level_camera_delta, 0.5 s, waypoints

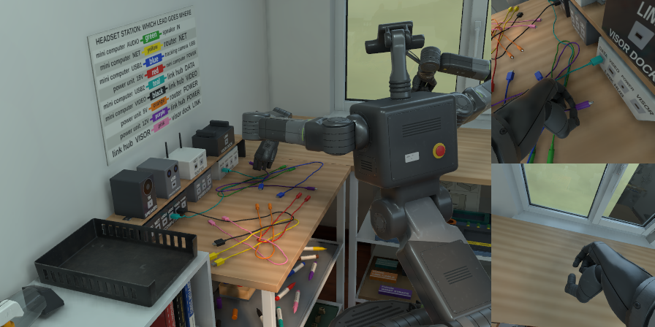R 611 639 2159, -34 91 23, 57 0 82, 6, tips 17 32 107, 18 62 108, 7 43 74, -10 40 66, -21 39 60. L -2 885 2105, -23 90 37, 39 -27 88, 0, tips 17 -37 107, 19 -52 109, 7 -44 70, -10 -41 63, -22 -40 56. Base. Camera 907, -2 38 92, 100 6 0

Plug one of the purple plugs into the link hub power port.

R500500499500500500501t500499500i500500500m500500500r500500500l500500499 L471513515501492500501t502491496i502507496m500500499r500500500l501500500
